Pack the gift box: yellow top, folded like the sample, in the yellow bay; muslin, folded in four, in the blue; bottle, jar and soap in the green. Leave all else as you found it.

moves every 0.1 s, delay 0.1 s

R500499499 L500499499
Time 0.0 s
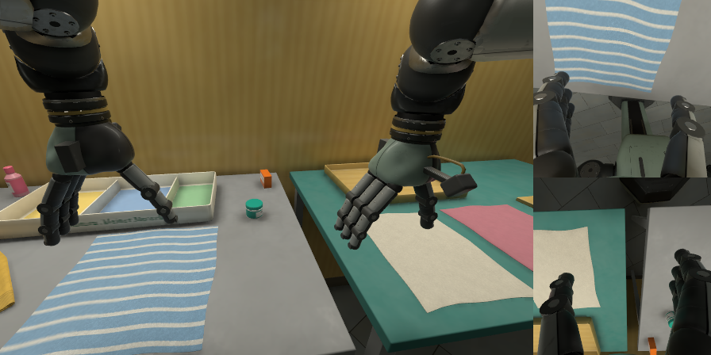C525 R551554326500600501402500481126t500425645i523574647m500574647r477574647e598485265 L444548320500600499598500519126t500576645i523426647m500426647r477426647e415480248 E489525

E508501
E530504
E561509
E594513
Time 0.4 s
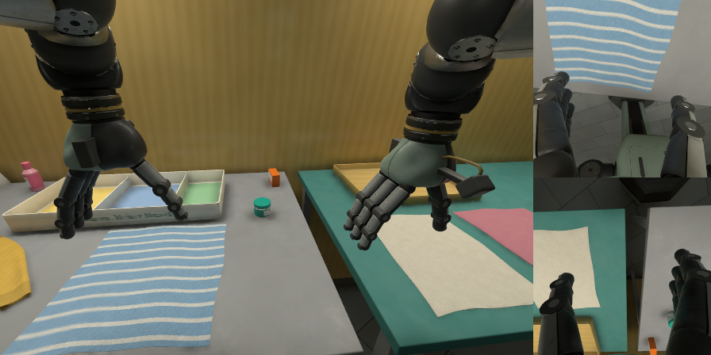C525 R561554321500600501400500492126t500425645i523574647m500574647r477574647e601485255 L454548325500600499600500508126t500576645i523426647m500426647r477426647e418480257 E495525

E621517
E641520
L499500499 E651522
E649522
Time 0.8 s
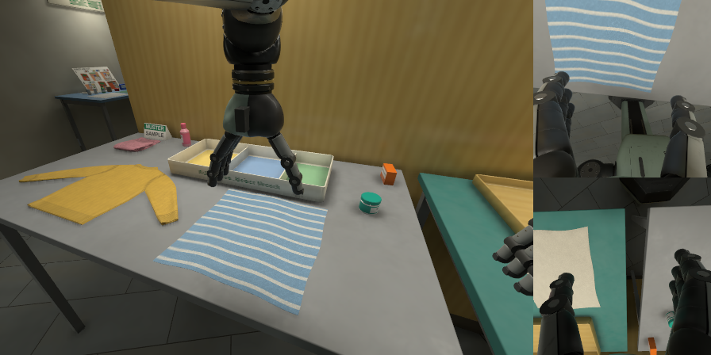C530 R602552274500600500411500546126t500425645i523574647m500574647r477574647e600483198 L513546336499600499589500454126t500576645i523426647m500426647r477426647e447478297 E528530

E636520
E613516
E581511
hold
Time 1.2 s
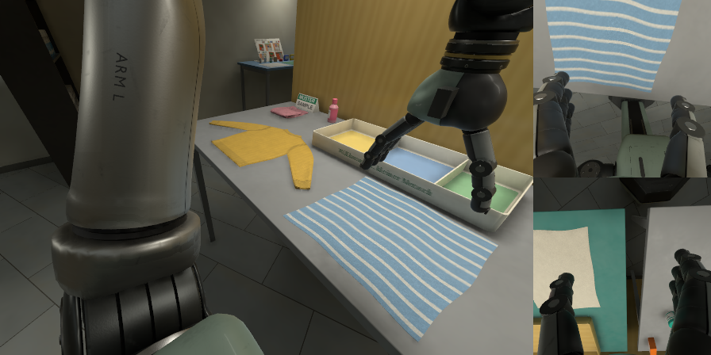C534 R611550218501600500446500584126t500425645i523574647m500574647r477574647e572481152 L566544315499600500553500415126t500576645i523426647m500426647r477426647e489477315 E558534

hold
hold
hold
hold
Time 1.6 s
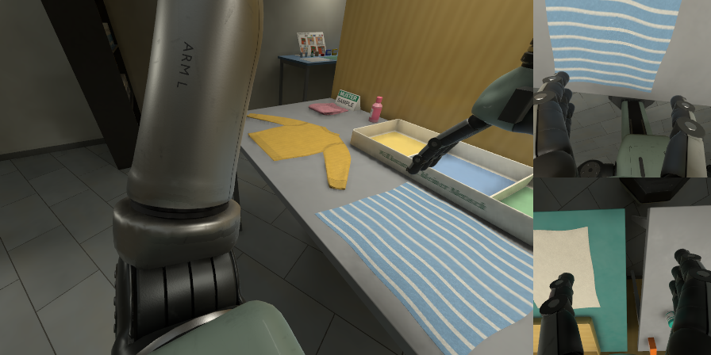C535 R610550210501600500452500588126t500425645i523574647m500574647r477574647e566481147 L572544310499600500547500412126t500576645i523426647m500426647r477426647e495476316 E562535

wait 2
L499499500
R499496500e501496501 L499495500e501497500
R499490500e501491501 L499490500e501491500
R498485500e501485501 L498485500e501486501
R498480500e501481501 L498481500e501481500
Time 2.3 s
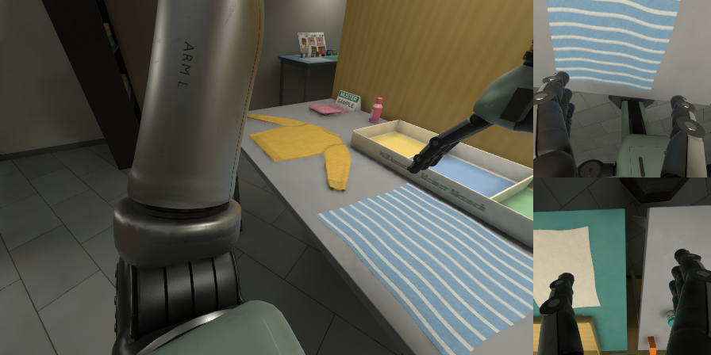C535 R610550210501600500453500588126t500425645i523574647m500574647r477574647e566480147 L572544311499600500547500412126t500576645i523426647m500426647r477426647e495475316 E562535

R499476500e500478502 L499476500e501478498
R499472500e498476504 L499472499e502477494
R499475500e499478503 L499475499e502479496
R499478500e500479502 L499478500e501480499
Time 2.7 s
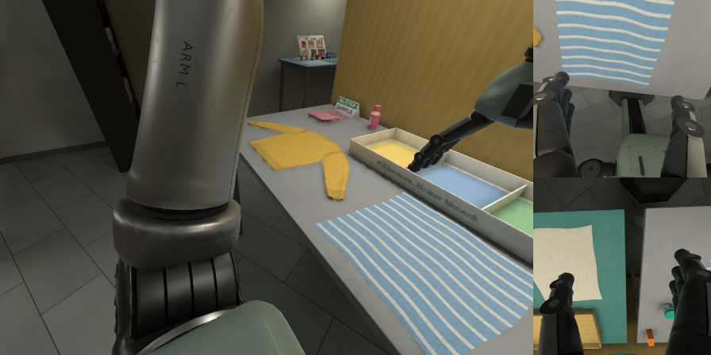C535 R610548210501600500453500588126t500425645i523574647m500574647r477574647e565479148 L572542310499600500547500412126t500576645i523426647m500426647r477426647e495475314 E562535

R499479500e501480501 L499480501e501480500
R499480500e502480500 L499481500e501480501
R499480500e502480500 L499480500e502480501
R499479500e501479501 L499479500e502480500
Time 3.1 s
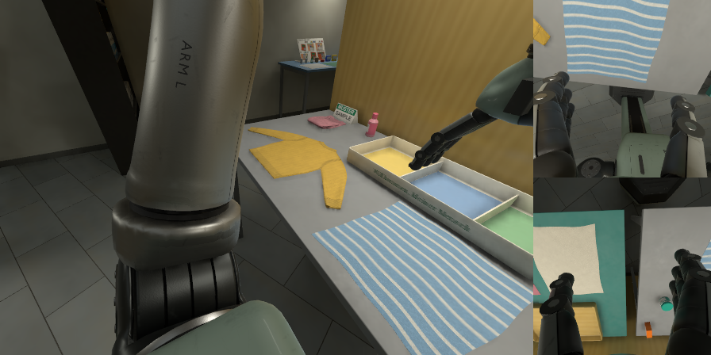C535 R610549210501600500453500588126t500425645i523574647m500574647r477574647e565479148 L572543310499600500547500412126t500576645i523426647m500426647r477426647e495475314 E562535

R499478500e500479502 L499478500e501479499
R498479500e501479501 L498479500e501480501
R498479500e501480500 L498479500e501480501
R499479500e501480501 L499479500e502480501
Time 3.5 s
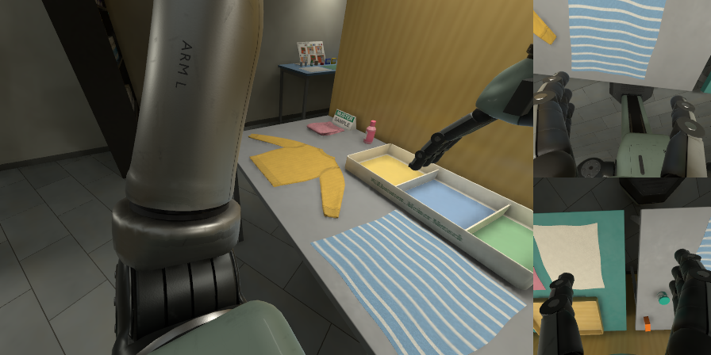C535 R610549210501600500453500588126t500425645i523574647m500574647r477574647e565479148 L572543311499600500547500412126t500576645i523426647m500426647r477426647e495475315 E562535

R499478500e501479502 L499478499e502480499
R499480500e501480501 L499480499e501480500
R499479500e501479501 L499479500e501479500
R499479499e501479501 L498479500e501479501
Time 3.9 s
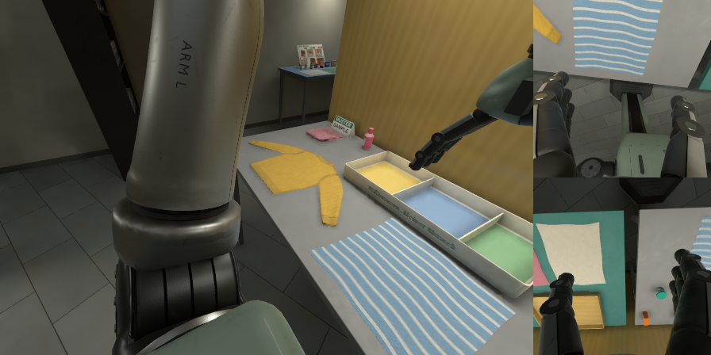C535 R610549210501600500453500588126t500425645i523574647m500574647r477574647e565479148 L572543310499600500547500412126t500576645i523426647m500426647r477426647e495475314 E562535

R498478500e501479501 L498479500e501480501
R498481500e503481500 L499481500e502481502
R499486500e505483498 L499486500e502483505
R499491500e504489499 L499492500e501489504
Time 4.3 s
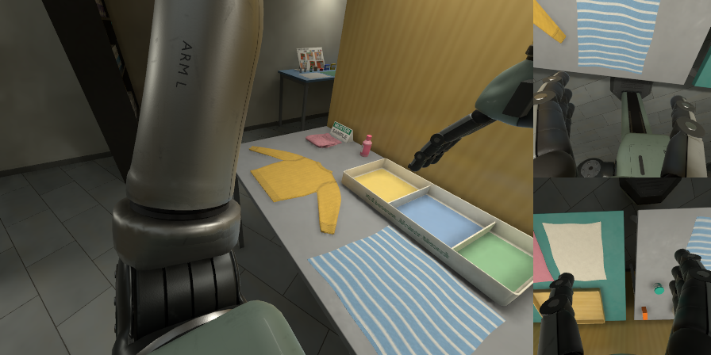C535 R610549210501600500453500588126t500425645i523574647m500574647r477574647e566480147 L572543310499600500547500412126t500576645i523426647m500426647r477426647e495475316 E562535

L499496500e501496502
hold
hold
hold
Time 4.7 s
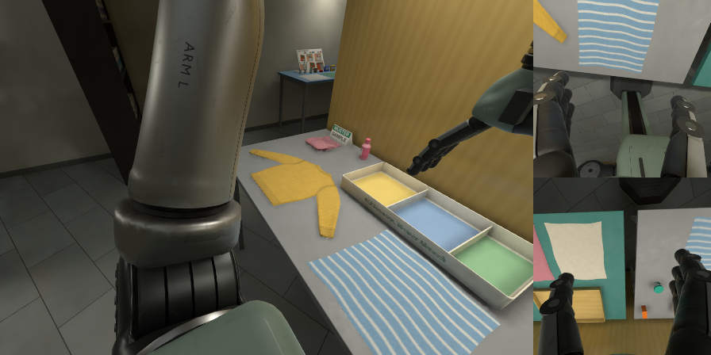C535 R610550210501600500452500588126t500425645i523574647m500574647r477574647e566481147 L572544310499600500547500412126t500576645i523426647m500426647r477426647e495477316 E562535

hold
B500504500
B501510500
B502516499
B503522499
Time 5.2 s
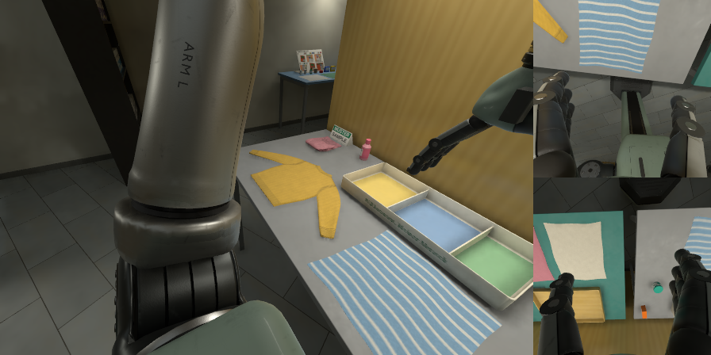C535 R610551211500600501453500588126t500425645i523574647m500574647r477574647e565481149 L572544311499600500547501412126t500576645i523426647m500426647r477426647e494477318 E562535

B503528499
B504534499
B505539499
B505545499
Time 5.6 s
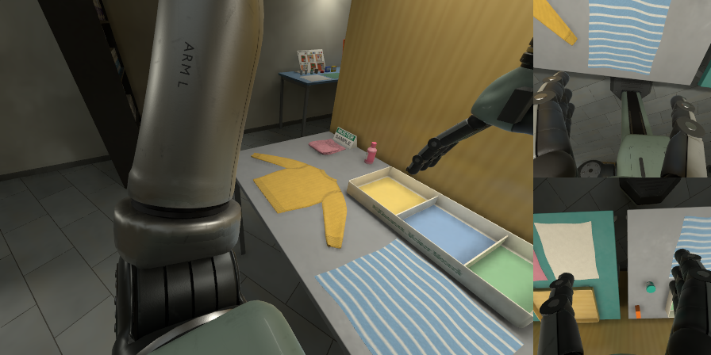C535 R610550211501600500452500588126t500425645i523574647m500574647r477574647e565481150 L572544311499600500547500412126t500576645i523426647m500426647r477426647e494477319 E562535

B505549499
B506553499
B507557498
B507561498
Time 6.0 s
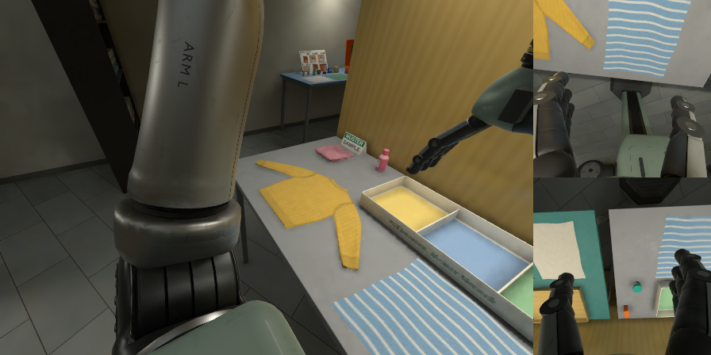C535 R610550211501600500452500588126t500425645i523574647m500574647r477574647e565481151 L572544311499600500547500412126t500576645i523426647m500426647r477426647e493477320 E562535

B507564498
B508567498
B508569498
B508570498
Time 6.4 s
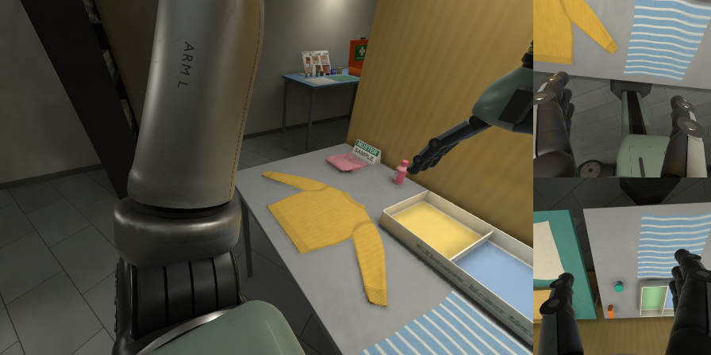C535 R610550210501600500453500588126t500425645i523574647m500574647r477574647e564481151 L572544311499600500547500412126t500576645i523426647m500426647r477426647e493477320 E562535

B508571498
B509573498
B509572498
B508572498
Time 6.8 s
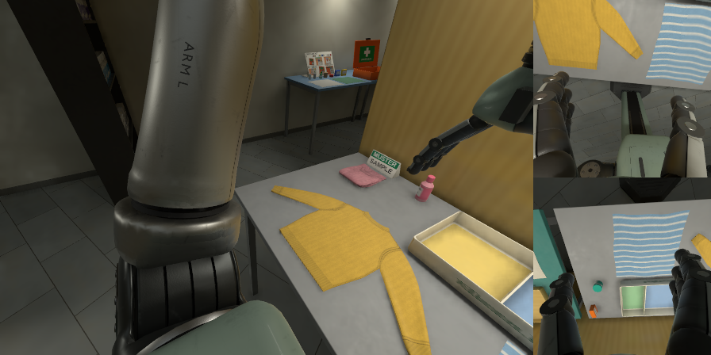C535 R610550210501600500453500588126t500425645i523574647m500574647r477574647e565481151 L572544310499600500547500412126t500576645i523426647m500426647r477426647e493477320 E562535

B508572498
B508570498
B508568498
B508566498
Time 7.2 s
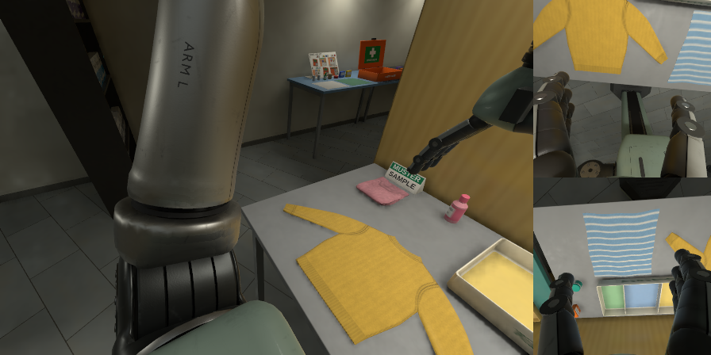C535 R610550210501600500452500588126t500425645i523574647m500574647r477574647e565481150 L572544310499600500547500412126t500576645i523426647m500426647r477426647e494476319 E562535

B507562498
B507559498
B506556498
B506552499
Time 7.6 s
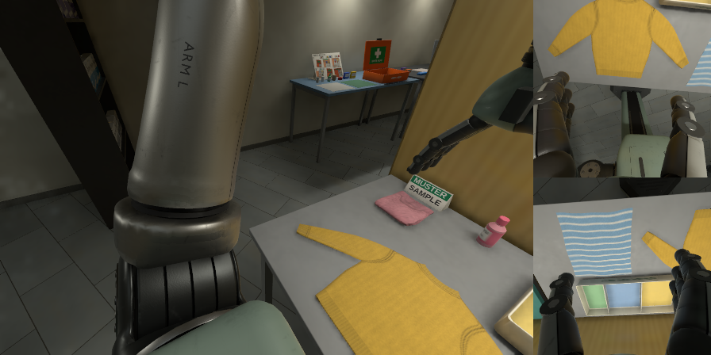C535 R610550210501600500453500588126t500425645i523574647m500574647r477574647e565481150 L572544310499600500547500412126t500576645i523426647m500426647r477426647e494476319 E562535

B505547499
B505542499
B504537499
B504532499
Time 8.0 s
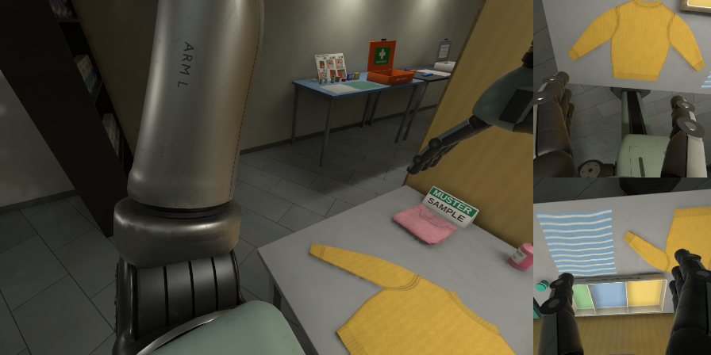C535 R610550210501600500453500588126t500425645i523574647m500574647r477574647e566481148 L572544310499600499547500412126t500576645i523426647m500426647r477426647e494476317 E562535

B503526499
B502520499
B502514499
B501508500
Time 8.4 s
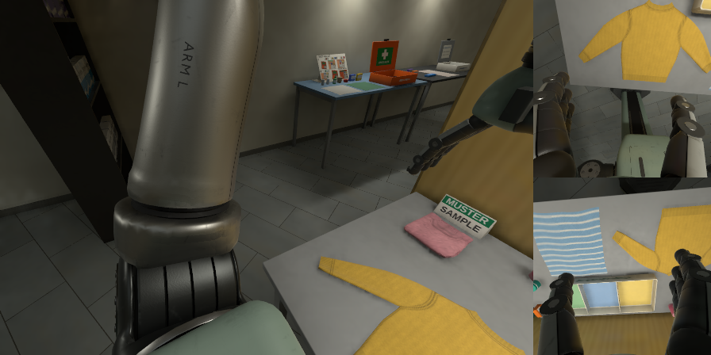C535 R610550210501600500453500588126t500425645i523574647m500574647r477574647e566481147 L572544310499600499547500412126t500576645i523426647m500426647r477426647e495476316 E562535

hold
hold
hold
hold
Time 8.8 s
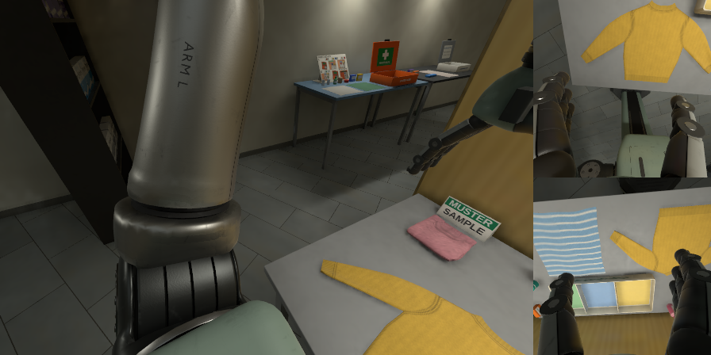C535 R610550210501600500453500588126t500425645i523574647m500574647r477574647e566481147 L572544310499600500547500412126t500576645i523426647m500426647r477426647e495477316 E562535

hold
L498500501
hold
hold
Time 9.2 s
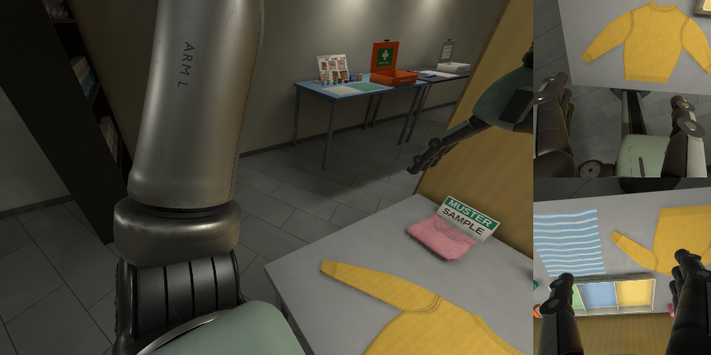C535 R610550210501600500452500588126t500425645i523574647m500574647r477574647e566481147 L572544310499600500547500412126t500576645i523426647m500426647r477426647e495477316 E562535

hold
E496502
E477507
E447516
E413525
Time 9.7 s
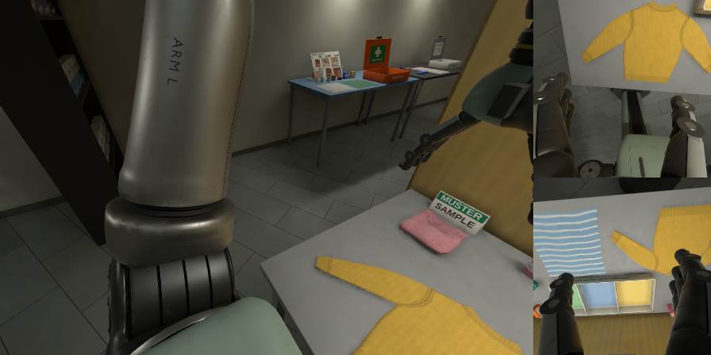C536 R611550220501600500445500584126t500425645i523574647m500574647r477574647e573481153 L565544316499600500554500416126t500576645i523426647m500426647r477426647e487476316 E557536

E384533
E366538
E361540
E369538
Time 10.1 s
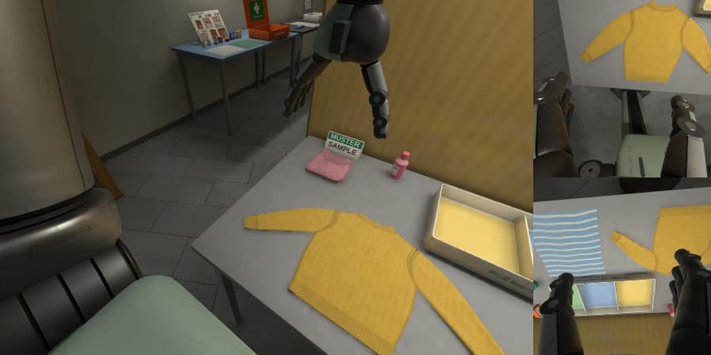C545 R601547279500600500410500545126t500425645i523574647m500574647r477574647e601478202 L511541339499600499589500455126t500576645i523426647m500426647r477426647e445473299 E527545

E391532
E423522
hold
hold
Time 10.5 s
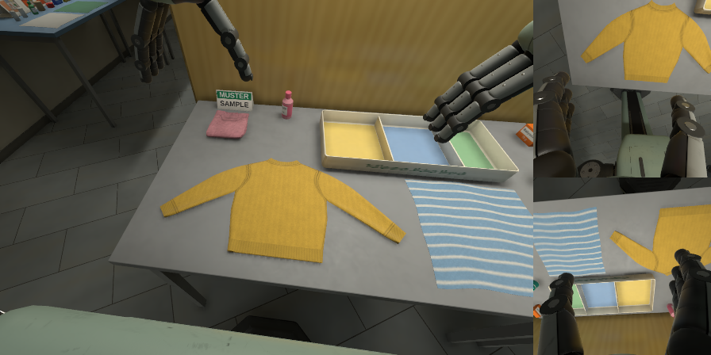C552 R575545315500600501400500507126t500425645i523574647m500574647r477574647e604475244 L470539336500600499600500493126t500576645i523426647m500426647r477426647e423471274 E504552

hold
hold
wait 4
L499500499500499500500
L499501501500497500500
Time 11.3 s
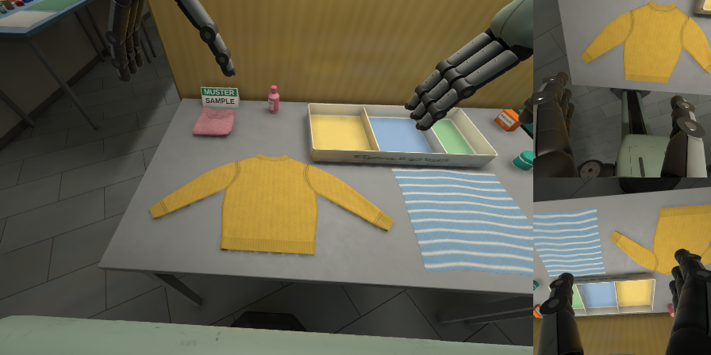C552 R573544317500600501400500505126t500425645i523574647m500574647r477574647e604475246 L467539336500600499600500495126t500576645i523426647m500426647r477426647e423471273 E503552

L500503503500494500500
L500505504500491500500
L500506505500488500500
L500507506500486500500
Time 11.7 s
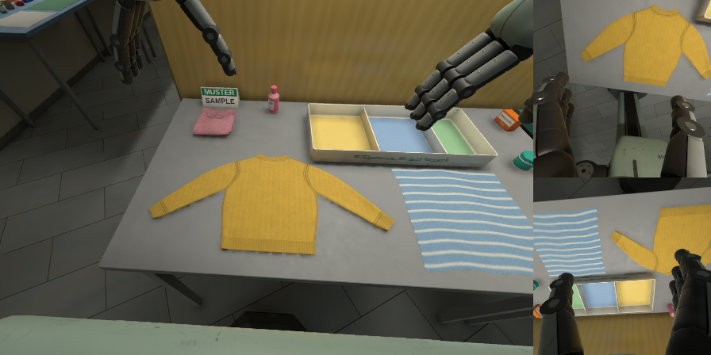C552 R573544317500600501400500505126t500425645i523574647m500574647r477574647e604475246 L467540338500600499600500506126t500576645i523426647m500426647r477426647e422472276 E503552

L500509507501484500500e501504509
L500510508501481500500e501504509
L500511509500479500500e501506513
L500513511500477500500e501508515
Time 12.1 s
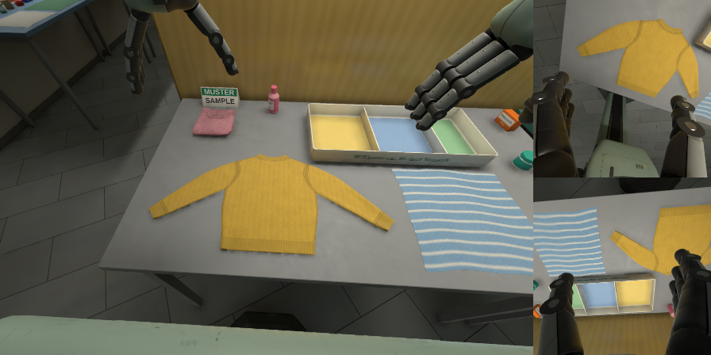C552 R573544317500600501400500505126t500425645i523574647m500574647r477574647e604475246 L468545341499600499595501532126t500576645i523426647m500426647r477426647e422474280 E503552

L501515512501475500500e501509516
L501516512501473500500e500510516
L500517512500471500500e500511517
L500518513500470500500e500512518
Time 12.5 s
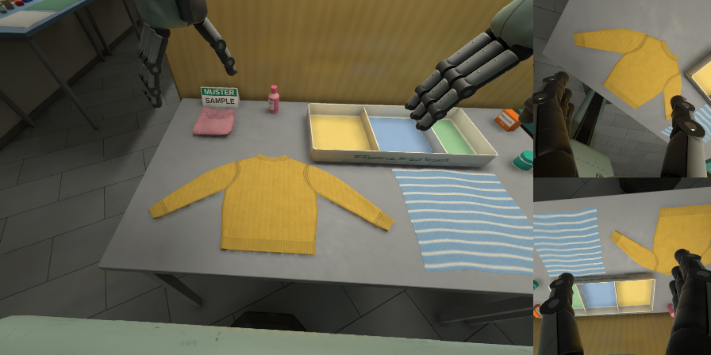C552 R573544317500600501400500505126t500425645i523574647m500574647r477574647e604475246 L468551347499600499576501565126t500576645i523426647m500426647r477426647e422478286 E503552

L501519513501469500500e500513518
L501520513501468500500e500513518
L500521513501466500500e500514518
L500522513501466499500e499515518
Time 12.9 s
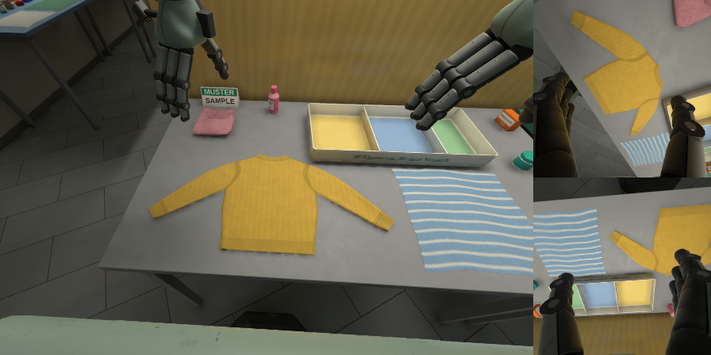C552 R573544317500600501400500505126t500425645i523574647m500574647r477574647e604475246 L469560353499600499537501593126t500576645i523426647m500426647r477426647e422484294 E503552

L500523512501466499500e499516517
L500523512500465500500e500516517
L500523511500466500500e501516517
L500523510501466500500e500517516
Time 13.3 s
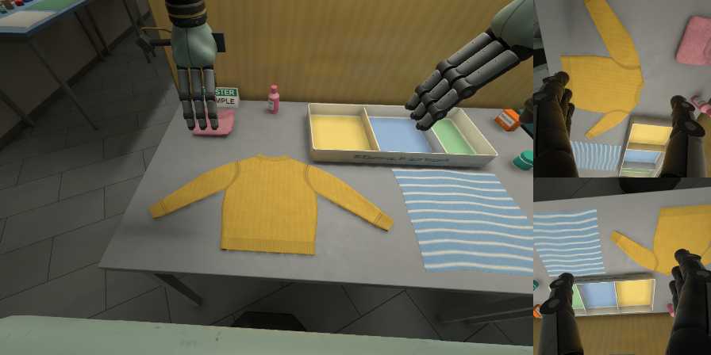C552 R573545317500600501400500505126t500425645i523574647m500574647r477574647e604475246 L469571359499600499486501599126t500576645i523426647m500426647r477426647e422491301 E503552

L500523510501466499500e499517514
L500522509500467499500e500517514
L499522508500469500500e500516513
L499522507501470500500e500516512
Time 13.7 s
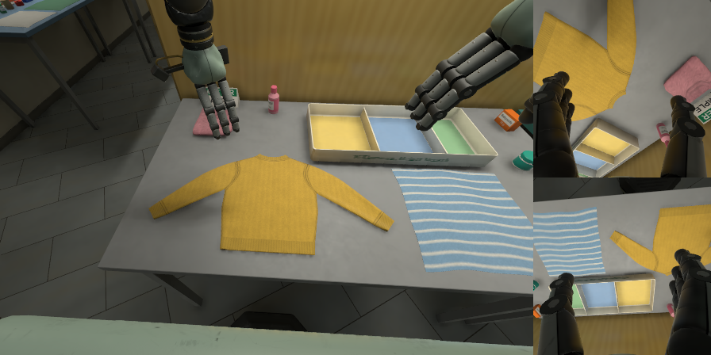C552 R573544317500600501400500505126t500425645i523574647m500574647r477574647e604475246 L469581363500600499440501580126t500576645i523426647m500426647r477426647e422497307 E503552

L499521506501471500500e500516511
L499519505500473499500e500515510
L500517505500475499500
L499516504501477500500
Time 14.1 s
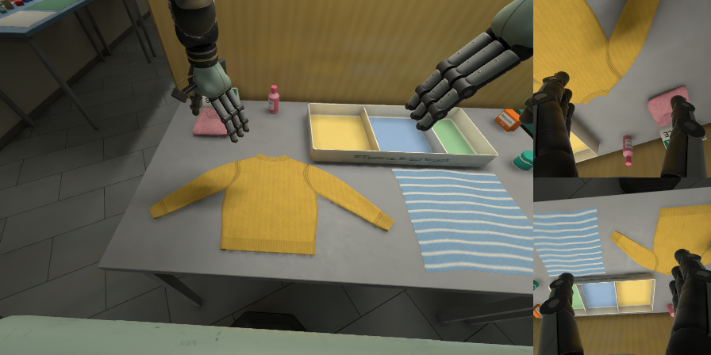C552 R573544316500600501400500505126t500425645i523574647m500574647r477574647e604475246 L469590367500600499412500548126t500576645i523426647m500426647r477426647e421504311 E503552

L499515503500479500500
L499513503500482500500
L499511502501485500500
L499509501501487500500e501506504
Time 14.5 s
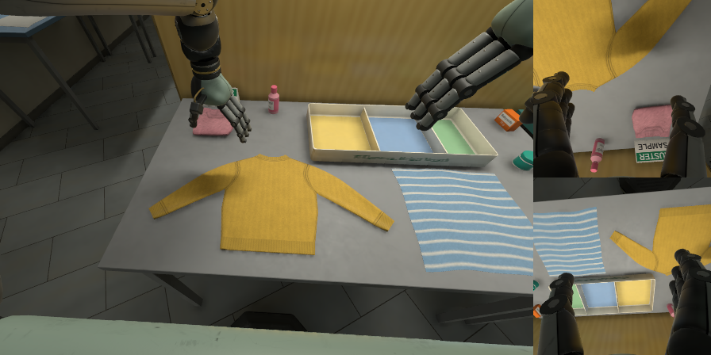C552 R573544316500600501400500505126t500425645i523574647m500574647r477574647e604475246 L469596369500600500402500520126t500576645i523426647m500426647r477426647e421509314 E503552

L499507500500490500500e502504503
L499505500500493500500e502503502
L499503500500496499500
L500501499500498500500
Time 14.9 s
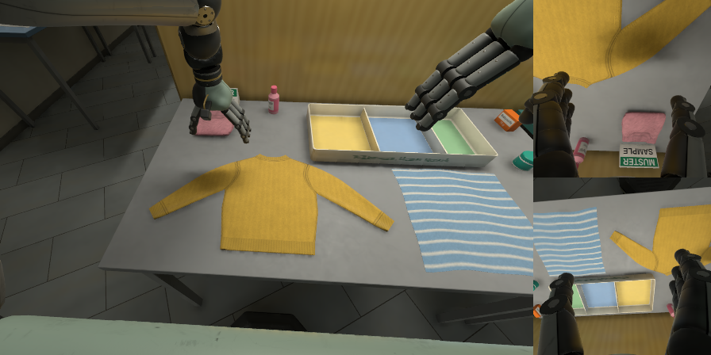C552 R573544316500600501400500505126t500425645i523574647m500574647r477574647e604475246 L469600369500600500400500506126t500576645i523426647m500426647r477426647e420510314 E503552

hold
L500499499
hold
L499499499
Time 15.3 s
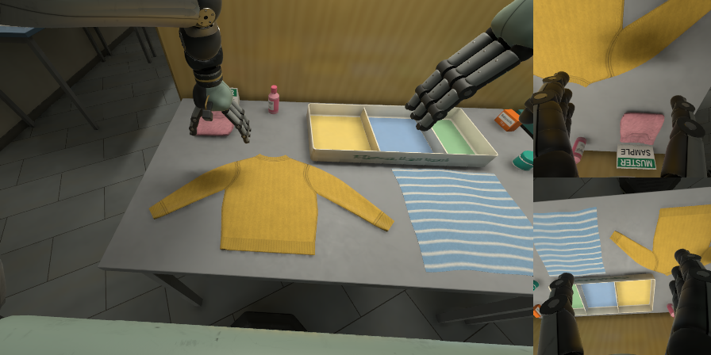C552 R573544316500600501400500505126t500425645i523574647m500574647r477574647e604475246 L469600369500600500400500505126t500576645i523426647m500426647r477426647e421510315 E503552

hold
hold
L499498498
hold
L499499498
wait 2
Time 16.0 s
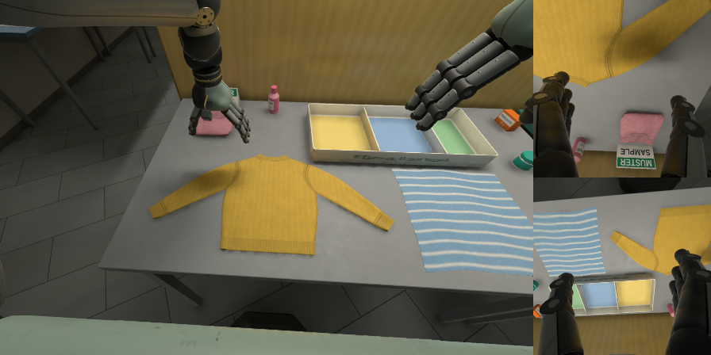C552 R573544316500600501400500505126t500425645i523574647m500574647r477574647e604475246 L469600369500600500400500505126t500576645i523426647m500426647r477426647e420510314 E503552

L493502493500497499500t500497500i500503500m500503500r500503500
L486504486500495499500t500494500i500506500m500506500r500506500
L481505482500494500500t500491500i500509500m500509500r500509500
L479506481500493500500t500490500i500510500m500510500r500510500
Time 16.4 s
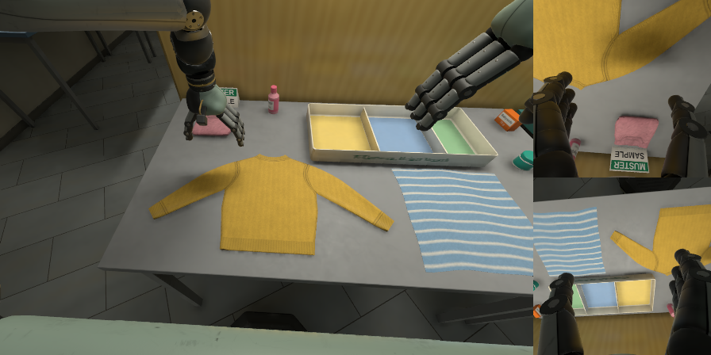C552 R573544316500600501400500505126t500425645i523574647m500574647r477574647e604475246 L464601364500600500400500499120t500570645i523433647m500433647r477432647e413511312 E503552

L478508479500491500500t500490500i500510500m500510500r500510500
L476508478500490500500t500492500i500510500m500510500r500510500
L473509475500490500500t500494500i500510500m500510500r500510500
L470510473500489499500t500494500i500511500m500511500r500511500
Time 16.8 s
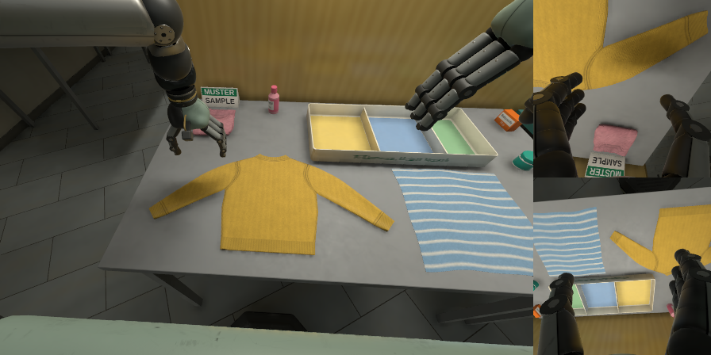C552 R573544316500600501400500505126t500425645i523574647m500574647r477574647e604475246 L454605355500600500401500485097t500560646i523445647m500445647r477445647e400514307 E503552

L468511471500488499500t500493500i500511500m500511500r500511500e466508480
L468510471500488500500t500492499i500511500m500511500r500511500
L470510471500488500500t500492499i500511500m500511500r500511500
L472512472499488500500t500491500i500512500m500512500r500512500
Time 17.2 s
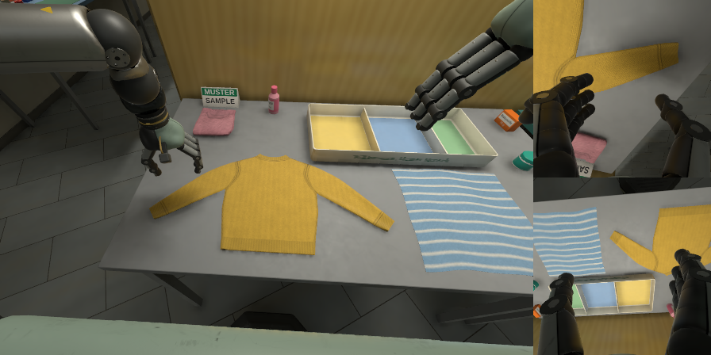C552 R573544317500600501400500505126t500425645i523574647m500574647r477574647e604475246 L440610343501600501406501467076t500552645i523458647m500458647r477458647e385518297 E503552

L475514475499489500500t500491500i500512500m500512500r500512500
L478515478500489500500t500490500i500510500m500510500r500510500
L482516480500490500500t500490500i500505500m500505500r500505500
L485516482500491500500t500490500i500504500m500504500r500504500
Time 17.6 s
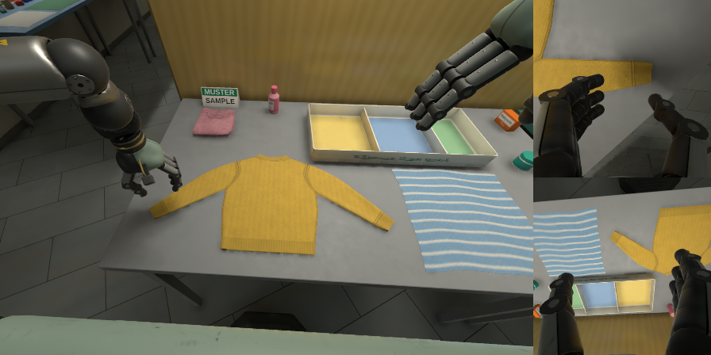C552 R573544317500600501400500505126t500425645i523574647m500574647r477574647e605475246 L430617333501600500412501452054t500542645i523470647m500470647r477470647e375525289 E503552

L487516484500491501500t500489500
L489513487500492501500t500498499
L494507492499495500500t500491498i500506499m500506499r500506499
Lt500497500i500500499m500500499r500500499
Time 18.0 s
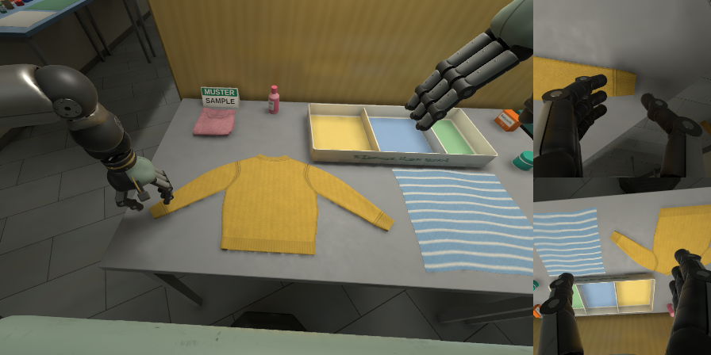C552 R573544317500600501400500505126t500425645i523574647m500574647r477574647e605475246 L426622328501600500418501442043t500534645i523473647m500473647r477473647e370529285 E503552

L500499499500500500500t500498500i500500499m500500499r500500499
Lt500498500i500497500m500497500r500497500e502496501
Lt500498500
L501499499
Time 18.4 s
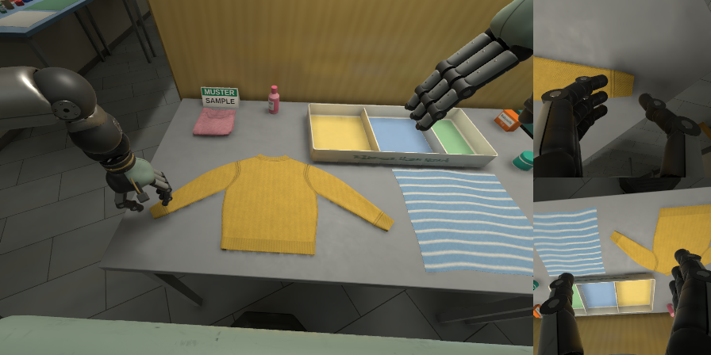C552 R573545317500600501400500505126t500425645i523574647m500574647r477574647e604475246 L425623328501600500418500442040t500531645i523472646m500472646r477472646e371528285 E503552

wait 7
L501499499
hold
hold
hold
L499503500501500499500
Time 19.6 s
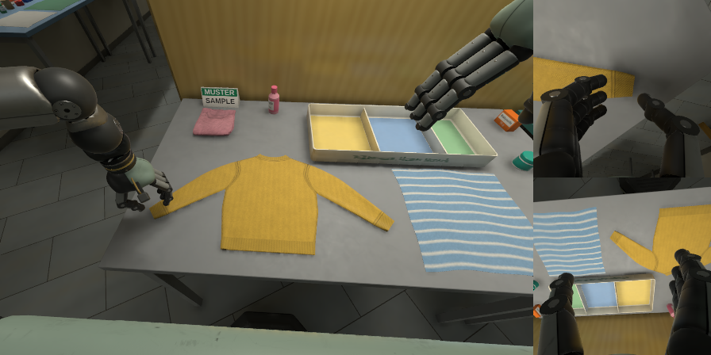C552 R573545317500600501400500505126t500425645i523574647m500574647r477574647e604475246 L426623328501600500418501442040t500530645i523472646m500472646r477472646e371528285 E503552

L498507501502500498500
L497510501503500497500
L497511501503500497500
L498512500502501498500
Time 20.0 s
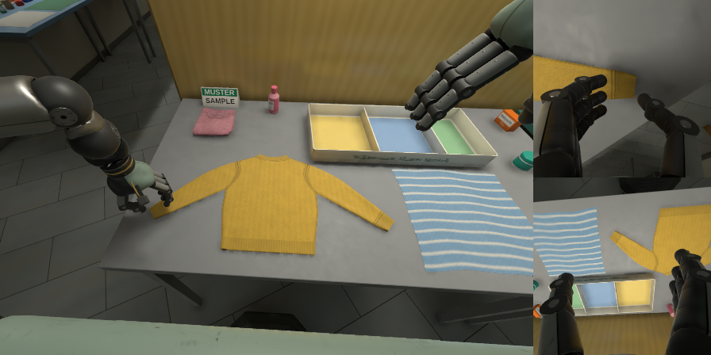C552 R573544317500600501400500505126t500425645i523574647m500574647r477574647e605475246 L425627329505600503418506443040t500530645i523472646m500472646r477472646e368532282 E503552

L499512501
L500510501
L500508499
L500504499
